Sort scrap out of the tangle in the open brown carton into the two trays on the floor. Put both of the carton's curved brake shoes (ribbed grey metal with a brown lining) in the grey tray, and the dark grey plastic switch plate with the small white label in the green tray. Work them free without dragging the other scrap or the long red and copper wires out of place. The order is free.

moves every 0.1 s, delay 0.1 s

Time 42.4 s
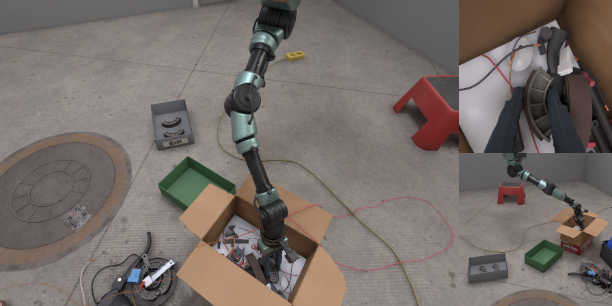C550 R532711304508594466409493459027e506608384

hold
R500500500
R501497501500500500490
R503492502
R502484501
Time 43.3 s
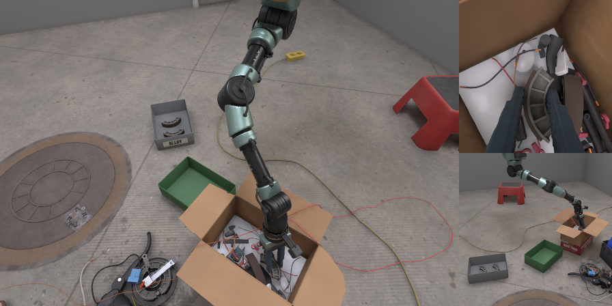C550 R533702305508594466409493459027e501602384

R500495500
hold
hold
R501485499
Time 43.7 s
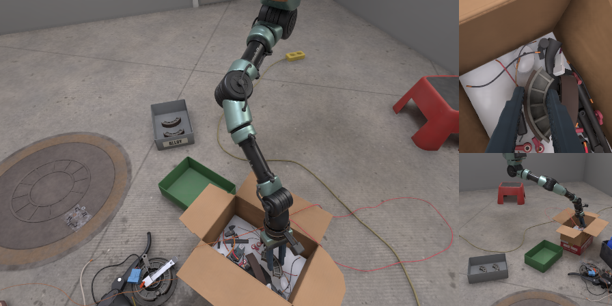C550 R533698305508594466409493459027e500598384

R502468498
R503453498
R503445498e490464501
R502439499
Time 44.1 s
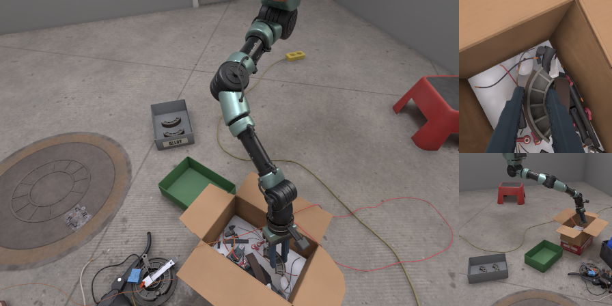C550 R534686304508594466409493459027e496591384

R497441504501502500500e489461507
R481457516500507501500e481463515
R465474528500511501500e472469524
R454490536500513501500e469474530
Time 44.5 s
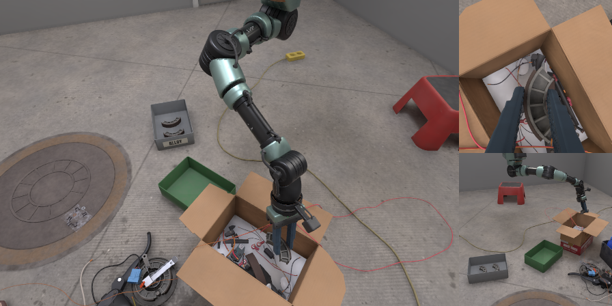C550 R531662307506594465407492464027e490573388

R451498539500515501500e471479532
R451501540500515501500e473484533
R451502540500515501500e470494538
R450502539500515502500e472498539
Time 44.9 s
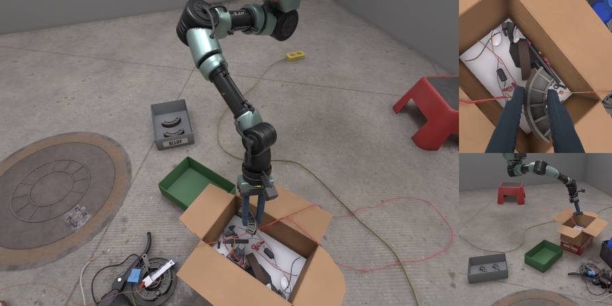C550 R510659324497593464402490484027e477564403

R451502539500515502500e477496539
R451501540500515502500e477501544
R451501540499515501500e480503545
R451501539499514501500
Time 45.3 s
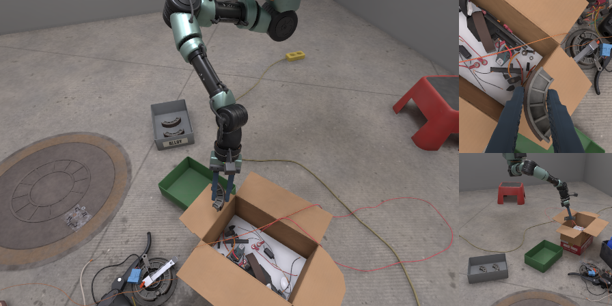C550 R488660342486593466401488507027e466563421

R450501540500514502500
R451501540500515502500e491503544
R452501540500515502500e493506544
R452502541500515501500
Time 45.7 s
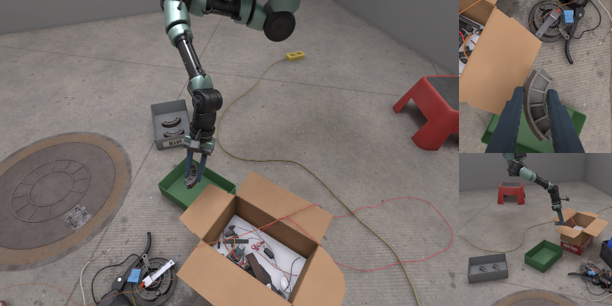C550 R467660360477592468405486529027e460563441

R452502541499515501500
R454503544499515501500
R458505548500515501500
R464509551500516501500
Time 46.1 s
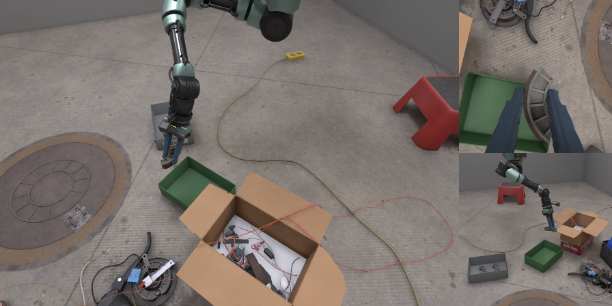C550 R446662378469591474415486550027e460564459

R469511552499516501500e508501535
R475514555499516500500
R480515557499515499500
R486518558498515499500
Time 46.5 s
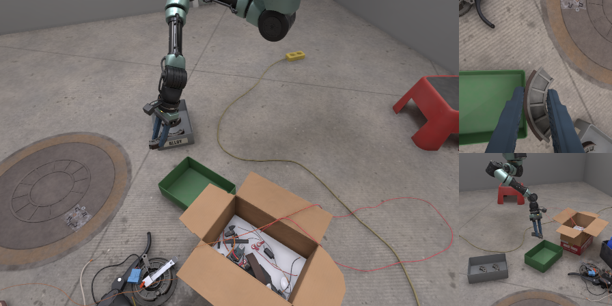C550 R432666402463591481429486569027e464565475

R490520558498515499500
R493520558499515499500
R493520559499514498500
R493520559498514498500
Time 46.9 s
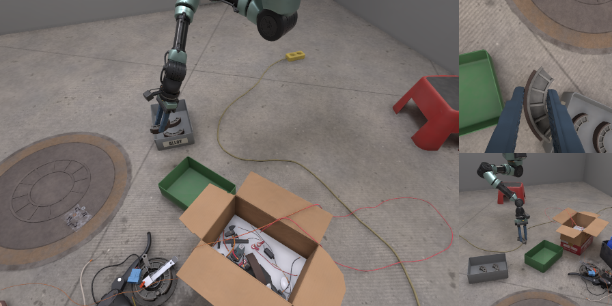C550 R427675428461591487447489584027e471569491

R494520558498514498500
R494521559499515499500e524516529
R493520559499515499500e526522528
R494521559498515498500e527524525
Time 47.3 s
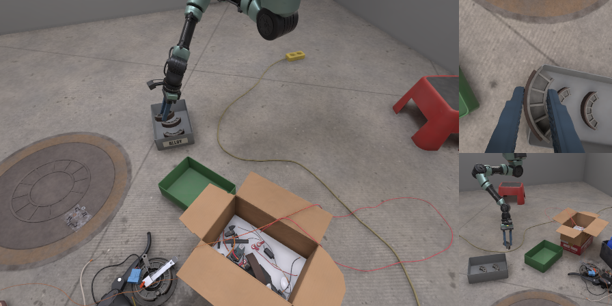C550 R424685457461592494469493595027e484577507

R494520559498514498500
R494520559499514499500e528526519
R494520559499514499500e529534517
R494521558498515498500e519525509
